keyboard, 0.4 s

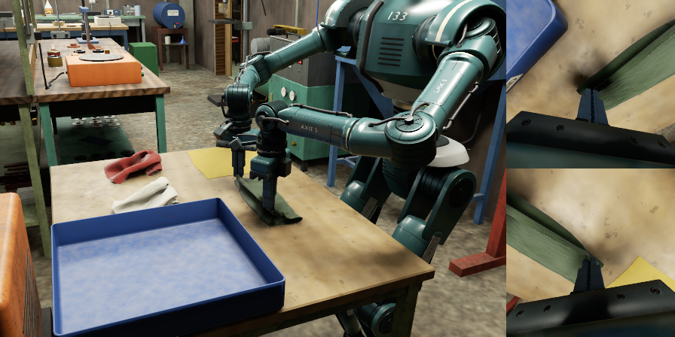R -32 470 1151, 0 100 1, -95 0 31, 2. L 45 470 967, -1 100 0, 50 1 87, 2. Base. Camera 518, 1 37 93, 100 -2 0

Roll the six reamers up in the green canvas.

R> a1 f5 s1 e2 z2 L> a2 f4 q16
